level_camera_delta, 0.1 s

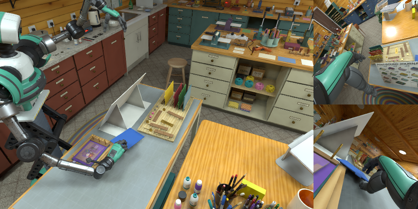R -192 945 793, 36 65 67, 30 -76 58, 32, tips 15 23 125, 24 71 126, 6 70 125, -10 40 66, -22 39 60. L -246 392 1227, 0 100 0, -100 0 -9, 96, tips 15 12 123, 21 -106 124, 4 -106 125, -13 -107 122, -28 -104 102. Base. Camera 977, 1 61 79, 100 -1 0

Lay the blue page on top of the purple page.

R508501513500500500500t500500500r500500499l500500500 L500500500500500500500 B500500500
